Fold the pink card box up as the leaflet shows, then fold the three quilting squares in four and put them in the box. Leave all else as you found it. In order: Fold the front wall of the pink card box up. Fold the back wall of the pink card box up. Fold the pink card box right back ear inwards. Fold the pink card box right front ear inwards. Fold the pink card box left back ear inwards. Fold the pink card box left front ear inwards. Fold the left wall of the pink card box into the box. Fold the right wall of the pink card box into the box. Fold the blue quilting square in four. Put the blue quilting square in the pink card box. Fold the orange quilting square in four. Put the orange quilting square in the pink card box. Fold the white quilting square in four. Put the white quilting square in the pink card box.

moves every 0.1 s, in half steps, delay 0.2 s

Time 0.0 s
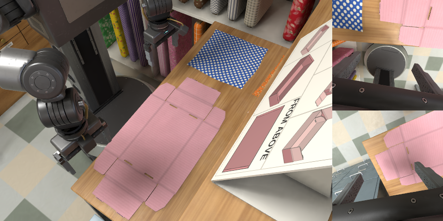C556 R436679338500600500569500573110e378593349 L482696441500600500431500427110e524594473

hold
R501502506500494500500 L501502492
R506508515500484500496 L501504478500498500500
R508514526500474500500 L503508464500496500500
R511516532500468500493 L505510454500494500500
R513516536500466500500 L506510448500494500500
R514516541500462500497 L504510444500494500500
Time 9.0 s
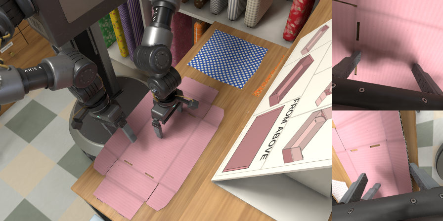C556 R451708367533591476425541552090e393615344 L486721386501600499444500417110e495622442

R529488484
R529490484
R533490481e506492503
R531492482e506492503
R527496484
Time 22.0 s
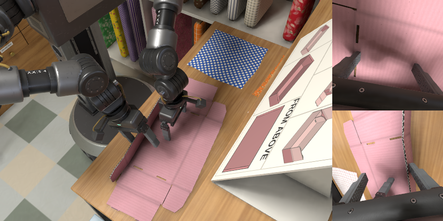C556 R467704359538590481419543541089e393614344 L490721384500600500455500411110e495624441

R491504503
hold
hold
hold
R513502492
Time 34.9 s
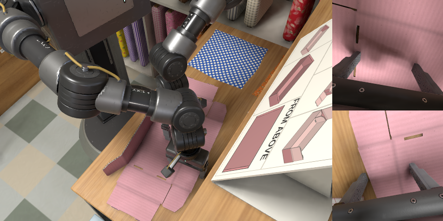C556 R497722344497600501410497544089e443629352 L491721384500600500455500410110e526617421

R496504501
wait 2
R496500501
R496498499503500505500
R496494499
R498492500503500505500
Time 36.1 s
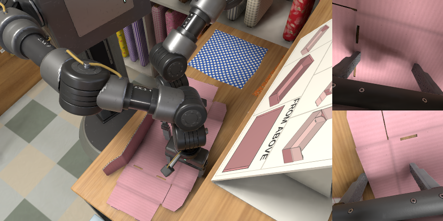C556 R497719344492600504411492545090e446628355 L491721384500600500455500411110e526617421

R493480503506500513500
R494480501506500513500e529486533
R496480501506500513500e532488541
R492480501508500515500e534490544
R489478504508500515500e532496543
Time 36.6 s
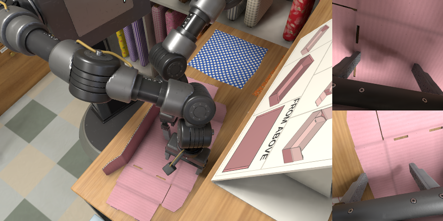C556 R495714345483598508412481544089e452626362 L491721384500600500455500411110e526617421

R489476504508500515500
R489480504506500511500
R493490503505500509500
hold
hold
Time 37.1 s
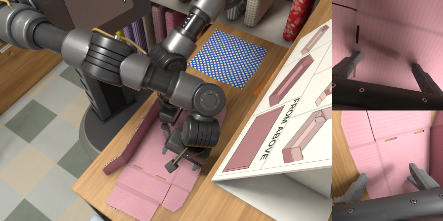C556 R492709347473595514415470543089e458625370 L491721384500600500455500411110e526617421

hold
R500502498
hold
R494500501498500498496 L502520500
R483492506497500493500e450452440 L502514500
R472480510494500487490e420430411 L502508500
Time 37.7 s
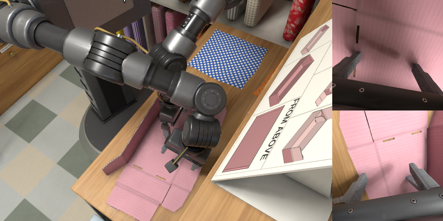C556 R492709347472595514415469543087e458625370 L491721384500600500455500411110e526617421

R468470513492500483500e408424411 L500502500
R465472519492500483493e408440424 L500496498
R462478523492502483500e416456437 L500492498
R456486526492502485494 L507490497
R450494525494500485500 L513494494
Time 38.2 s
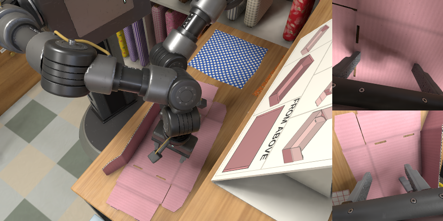C556 R484703350484598507412483545070e438610351 L491721384500600500455500411110e526617422

R444498526494500487493 L526498486
R439502529496500487500 L542500478
R438502533496500487493 L555500474
R436502535496500487500 L563500469
R441500532496500489494 L563500469500502500500
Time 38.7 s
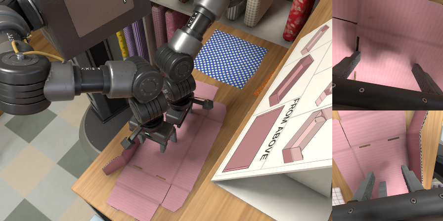C556 R471703357496600502411496546050e420608340 L498720380500600500455500411110e528616423

R445500528495500491500 L561500469
R456502522497500493496 L553500474
R467502515497500495500e477494492 L541500480
R482506509498500498497e490496497 L528502486
R491512505 L517506492
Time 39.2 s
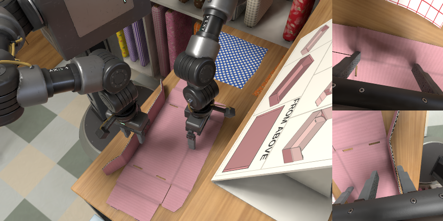C556 R459703363504600498411504546040e410607336 L512720374500600500454500411110e530617424

R498526502500500500497 L509510495
R502538498 L505516497
R502548498 L502516498
R502552498 L502516498
R502550498500500500496 L504518499
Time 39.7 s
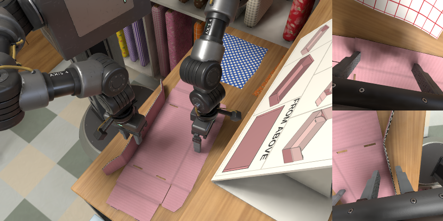C556 R458709364504600498411505546034e411612335 L514721372500600500454500411110e530619423

R504542499
R504530499
hold
R503506496
hold
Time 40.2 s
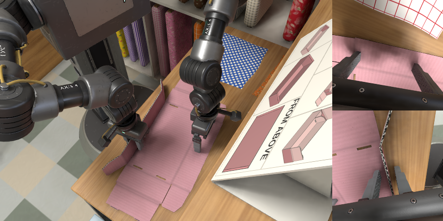C556 R458718364505600498411505546030e413619334 L514721372500600500454500411110e530619423

R503502496502500500482
hold
hold
hold
hold
hold
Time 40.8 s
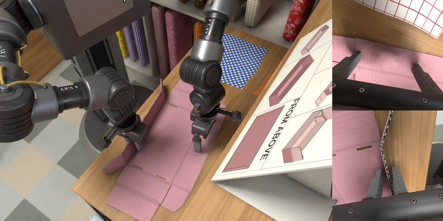C556 R459718364505600498411505546012e412619334 L514721372500600500454500411110e530619423

R502500498500500502488
hold
R502502498
hold
hold
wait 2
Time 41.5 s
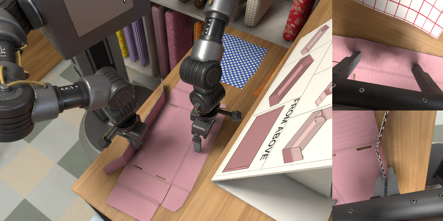C556 R458718364504600498411505546002e413619334 L514721372500600500454500411110e530619423

R502496498502500502500
R503490496503500507500
R505482497504498511500
R505478497506498513500
R507470495506500515500
R509464493508500517500e522466517
R513458492509500522500
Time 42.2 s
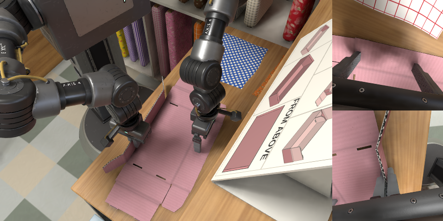C556 R459713364496600502411496545002e415615336 L514721372500600500454500411110e530619423

R516456490511500524500
R518456489511500524500
R520456489511500524500e551462540
R524458487511500524500e559458549
R526458486511500524500e564462556
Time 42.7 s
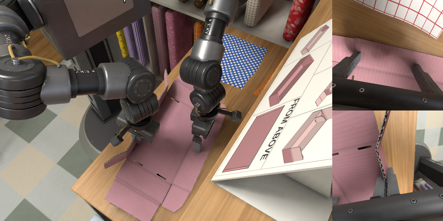C556 R462703362478597512414475544002e424608342 L514721372500600500455500411110e530619423

R526464486509498522500e564470558
R524470487507498519500e562474560
R520476487504498515500
R518480489502498512500
R515486492502498510500
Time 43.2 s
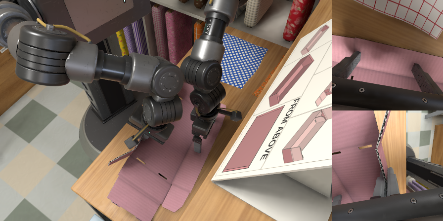C556 R468694359463590521419457541002e438601355 L514721372499600500455500411110e530619423

R511492494501498508500 L502518500
R509494497
hold
hold
hold
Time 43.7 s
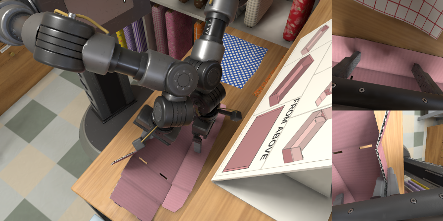C556 R470692358459588522421453540002e443601360 L514721372500600500455500411110e530619423

R496508501496498499500
R489514504495498495500
R483524508492498489500
R478530509490498484500
R476536511489498482500
R478538511489498480500
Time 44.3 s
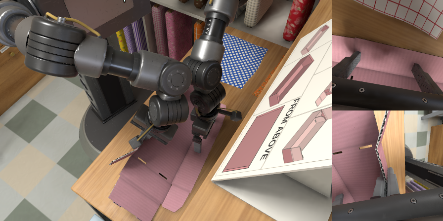C556 R467695359464591519419459542002e435601352 L514721372500600500455500411110e530619423

R480538509491498480500 L502516500
R482538509493500481500 L502510500
R485538508492500483500 L502504500
R487540508493500481500 L500496502
R489538506493500481500 L495488503
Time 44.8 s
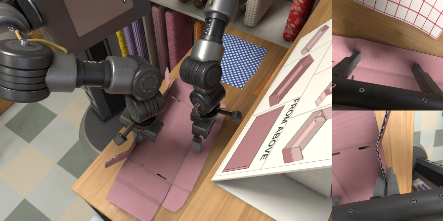C556 R462704362480598509413478544002e423605343 L514721372500600500455500411110e530619423

R489540506491500480500 L489478504
R489538506491500480500 L485472506
R491536505492500483500e482524485 L483472508
R493532503494500485500e484518487 L483476508
R496524501496500489500 L483482506
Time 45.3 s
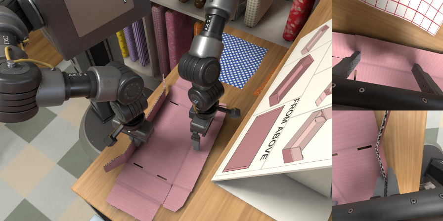C556 R459714363497600501411497545002e417610338 L512717373500600500454500411110e530615424

R492514499497502493500 L477492505500502500500
R488506498499506496500 L469500505500504500500
R482502495500508498500 L459504504500506500500
R479500495500508498500 L451504505500508500500
R477500494500508500500 L443506506500510500500
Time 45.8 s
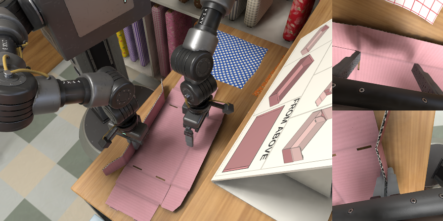C556 R457717363503600498412504548002e413612336 L506715375500600500453500412110e528613424

R477500494500508500500 L443506506500510500500
R477502494500508500500 L443508506500508500500
R477502492500508500500 L445508506500508500500
R479502493500508500500 L449508504500508500500
R482500495502508500500 L457508504500508500500
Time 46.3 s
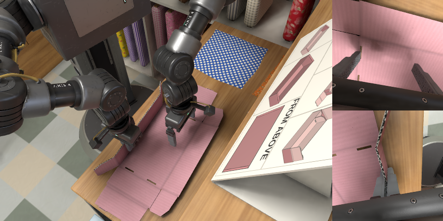C556 R452717361504600497416504553002e408613334 L492716376500600500446500416110e522614420

R486500498502506500500 L467508503
R492500499500504500500 L475510504
R496502499 L486512502500502502500
L491514503
R500502500 L498516500
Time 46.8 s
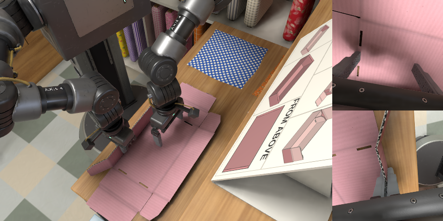C556 R449717361504600497418505557002e406613333 L484718377500600500443500418110e518616417

L498518500
R500502500 L496520499
L496520501
L498520502
L496524501500500500500
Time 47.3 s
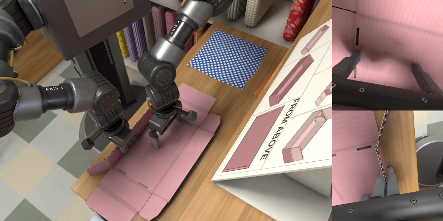C556 R449717361503600497418505557002e406613333 L484721377500600500443500418110e517618417

hold
hold
R500502500502500500518
hold
hold
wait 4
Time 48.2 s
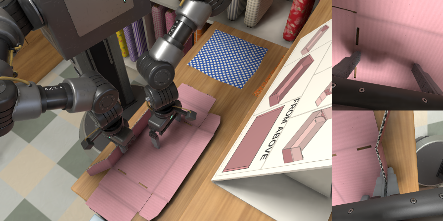C556 R449717361504600497418505557002e406613333 L484721377501600500443500418110e517618417

hold
R502498498500500500505
R502482498
R500462498500500500507
R501446496e486452510
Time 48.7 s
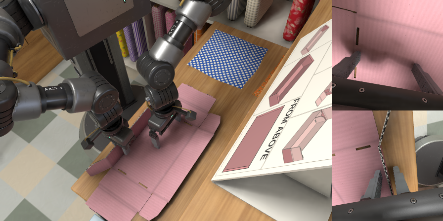C556 R449717361504600497418505557025e406613333 L484721377501600499443500418110e517618417

R501440496502500500508e482448511
R503448496e484454510
R503462496502500500510
R511480492502500502500
R523492483501500504512
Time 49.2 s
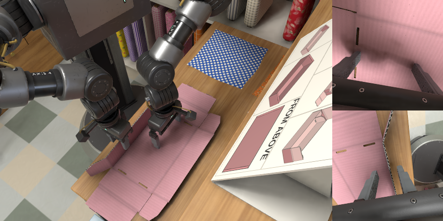C556 R449705361504600497418505557047e402602335 L484721377501600499443500418110e517618417

R541500470503500507500
R557502458505500507511
R568502452507500509500
R573500448509500509506
R572500450509500509500
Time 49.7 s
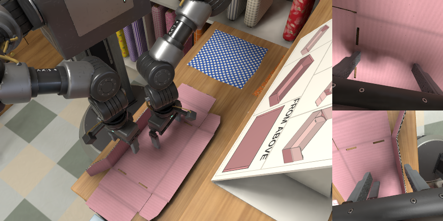C556 R457703355500600500418500557074e409603337 L484721377501600499443500418110e517618417

R566502453507500509504e567508528
R557506458505500509500
R552508461505500509503
R548512465507500509500
R548516465507500509500
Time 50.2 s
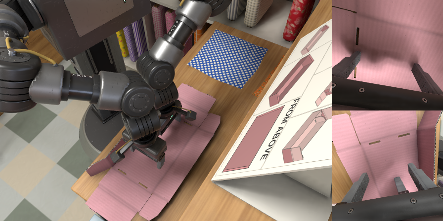C556 R473703344491599507418489557087e424606343 L484721377501600500443500418110e517618417

R543522468505500509500
R539524471505500509500
R530526478503500507500
R521526483501500504503
R512528490
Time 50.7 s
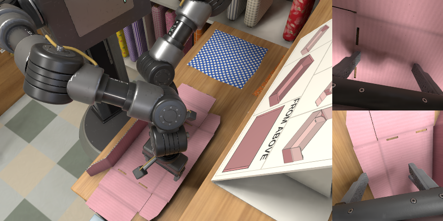C556 R482707338484598511419480556087e440614352 L484721377501600500443500418110e517618417

R505532495
R500534498e501530494
R500536498e501536494
R500534498e501536494
R500528498e502524498
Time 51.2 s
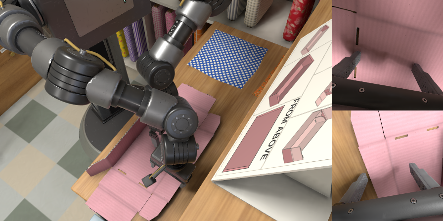C556 R484714336483598511420479556090e443622353 L484721377501600499443500418110e517618417

R500516498
hold
hold
hold
hold
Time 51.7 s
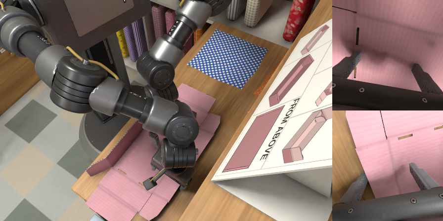C556 R484718336483598511420480556090e443625353 L484721377501600500443500418110e517618417

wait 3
R496500499
R493498503
R491496505
R491496505
R489492504
R489490506
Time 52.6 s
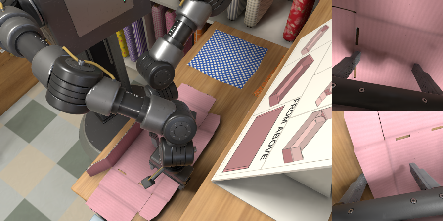C556 R483717337483598511420480556091e441623351 L484721377500600500443500418110e517618417

R489486506
R489484506
R489482508504500503500
R486480510505500505500
R484480510505500505500
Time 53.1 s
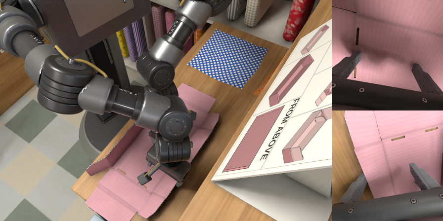C556 R481713338484598511420480556091e438619349 L484721377500600500442500418110e517618417

R482480511505498507500
R480480513507500507500
R480480513507500509500
R480482515507500509500
R478484515508500511500
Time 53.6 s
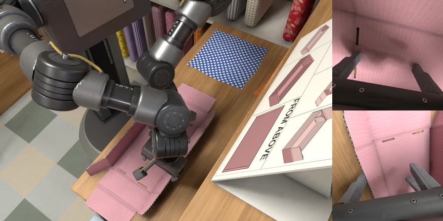C556 R477707341479597515421474555091e437616349 L484721377500600500442500418110e517618417

R477486517508500511500
R478490515508500513500e510486514
R475494517508500513500e510484514
R475496517508500511500e510488512
R475502517509498509500
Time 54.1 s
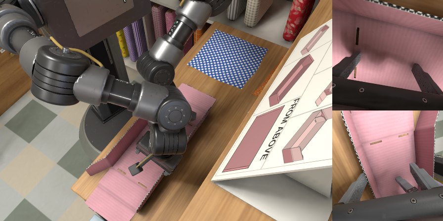C556 R473704344471594520423465554091e438613351 L484721377500600500442500418110e517618417

R475506517507498509500
R475510517
R475514517505500507500
R478518515
R478520515 L498524500
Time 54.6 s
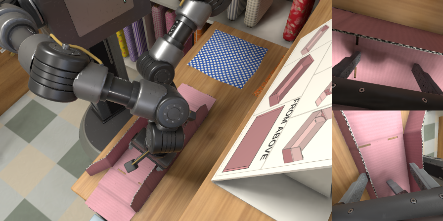C556 R467705348466591523425459552090e437612350 L484721377501600500442500418110e517618417

R480522511
R482524511
R485524508
R487526506
R489526506
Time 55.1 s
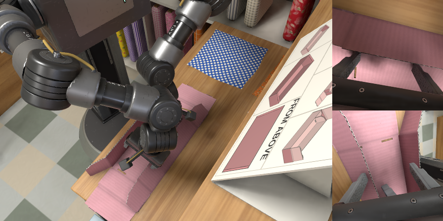C556 R463708351466591523425459552090e433614347 L484721377500600500442500418110e517618417

R489526506
hold
hold
R496512501
R500504498
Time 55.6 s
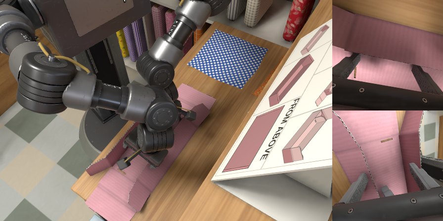C556 R463709351467592522425461553089e432614345 L484721377501600500442500418110e516618417

R507492493
R512484490
R518480487502500502500
R521482483500500498500
R525486482497500495500
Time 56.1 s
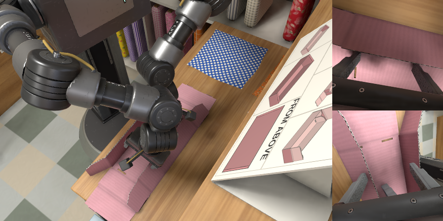C556 R465706349466591523425459552090e435613348 L484721377500600500442500418110e517618417

R527490480495500493500
R532498478493500491500
R532504474494500489500
R532508476492500489500
R527508480492500489500
